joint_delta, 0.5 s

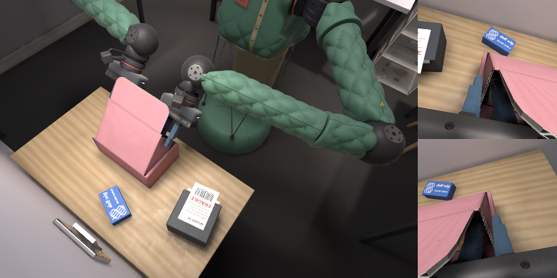R joints 89 42 -85 120 -135 85 80, 797 -95 154, 72 -1 -69, -2 -100 -1, 16. L joints 85 42 -81 120 -136 86 77, 799 97 154, 72 0 -69, 0 -100 1, 16. Torso joints 529. Base. Camera 1054 367 788, -45 -23 -86, -57 82 8

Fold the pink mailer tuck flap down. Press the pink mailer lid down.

R543582542545621479440540 L493578588560659421511532 T498 B500500500
